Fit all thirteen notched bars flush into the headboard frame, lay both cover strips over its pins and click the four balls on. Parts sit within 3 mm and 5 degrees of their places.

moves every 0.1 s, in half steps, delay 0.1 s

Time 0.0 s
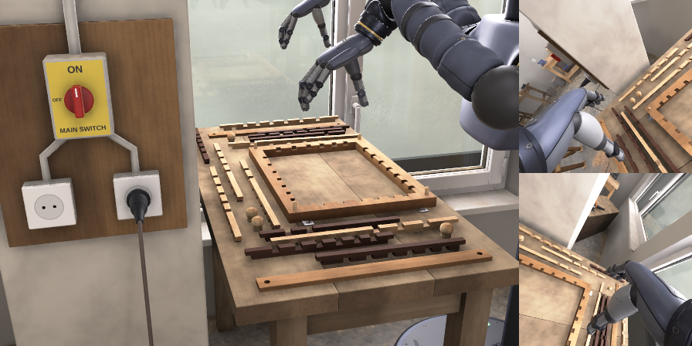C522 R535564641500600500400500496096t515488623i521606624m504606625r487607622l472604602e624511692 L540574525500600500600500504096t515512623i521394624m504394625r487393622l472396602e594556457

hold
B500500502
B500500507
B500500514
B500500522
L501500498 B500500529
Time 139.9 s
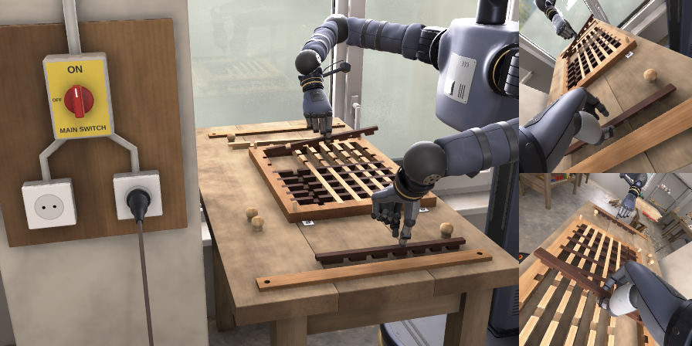C522 R550627628514599501509500400002t515534624i516558625m506545563r490542556l478542551e566567724 L571637504500600500519500402010t515471624i515435625m506457574r490460566l479461560e648572488

R501520498
hold
hold
hold
hold
R499508502495504496500
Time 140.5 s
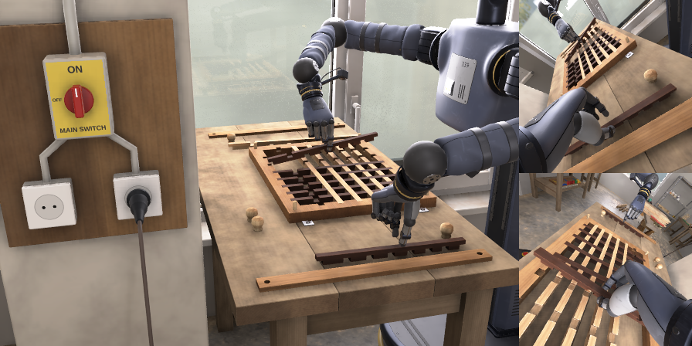C522 R550632627514599502514500401002t515534624i516558625m506545563r490542556l478542551e564568722 L571637504500600500519500402010t515471624i515435625m506457574r490460566l479461560e648572488

R498516499493506490500i502487496m500500499r500501500
R498516499497504488500
R498510499499500487500
R500506500500496489500
R500502500501492494500
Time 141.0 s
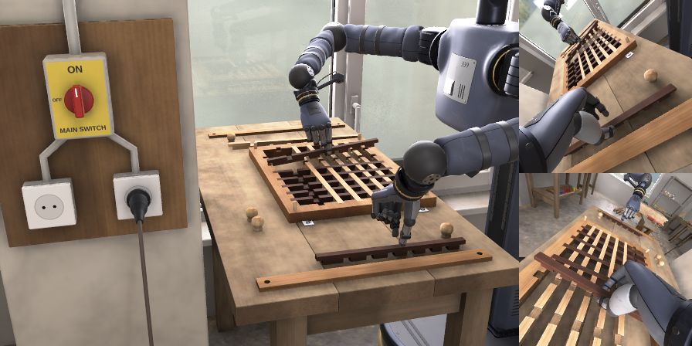C522 R550635627522597499511496401002t515534624i516558626m506545563r490543556l478542551e564572722 L571637504500600500519500402010t515471624i515435625m506457574r490460566l479461560e648572488

R500500500501490498500
R500500500500490500500
R500500500500490500500
R501500498500490500500
R501500498500490500500
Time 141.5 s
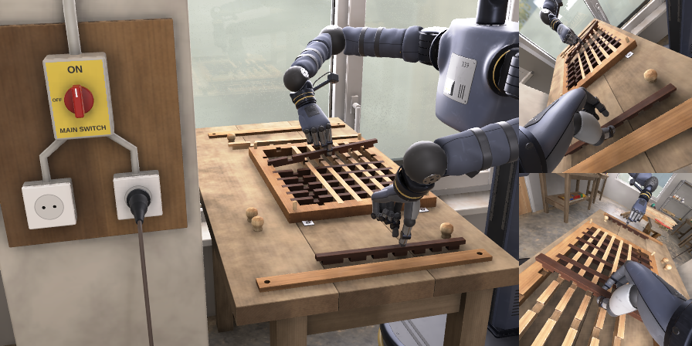C522 R550635627525597501520496402002t515534624i516558626m506545563r490543556l478542551e563574719 L571637504500600500519500402010t515471624i515435625m506457574r490460566l479461560e648572488

R502500501500490500500
R500500500500492500500
R500502500500492500500
R500502500500494500500
hold
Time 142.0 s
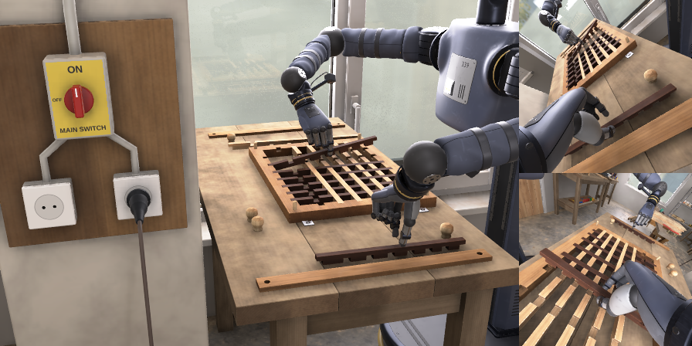C522 R550635627525597503528496404002t516534624i516558626m506545563r490543556l478542551e562575717 L571637504500600500519500402010t515471624i515435625m506457574r490460566l479461560e648572488

hold
R502498501
hold
Rt499514495i502486494
R500500500
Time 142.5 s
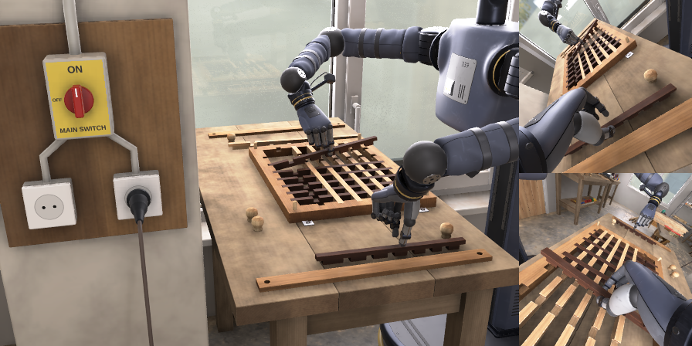C522 R550635627524597504529496404002t516534624i516558626m506545563r490543556l478542551e562575717 L571637504500600500519500402010t515471624i515435625m506457574r490460566l479461560e648572488

hold
R500502500499500502500
R500510500499504506500
R500518500497510512500e506494511
R499520502496510514500
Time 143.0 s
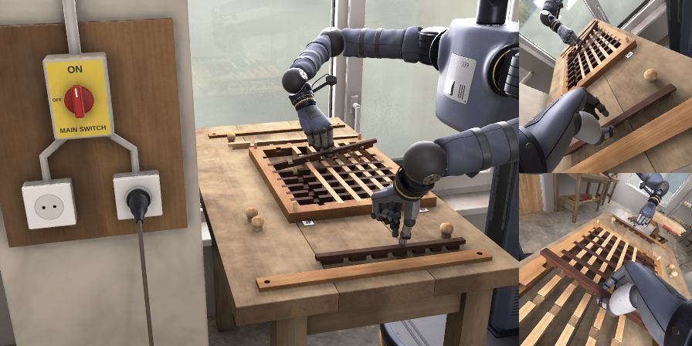C522 R550637627521598503527497404002t516535624i516558625m506545563r490543556l478542551e562575718 L571637504500600500519500402010t515471624i515435625m506457574r490460566l479461560e648572488

R501518503496508514500
R504516502497506512500
R502512501497506512500
R502508501498504510500
R502504501499502508500
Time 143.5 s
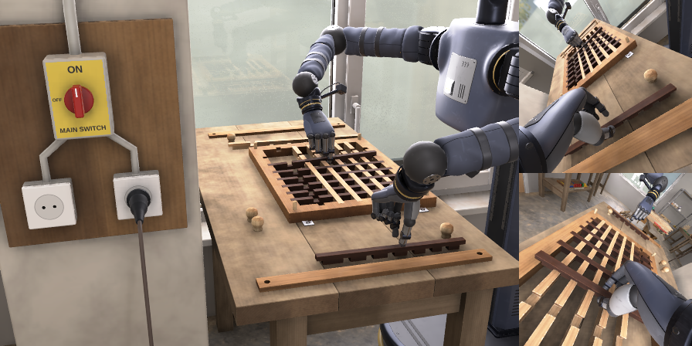C522 R550642627509600498521496402002t515535624i516558625m506545563r490543556l478542551e564574722 L571637504500600500519500402010t515471624i515435625m506457574r490460566l479461560e648572488

R502502501499500508500
R501504498497500507500
R503506499499500508500
R502506501498500510500
hold
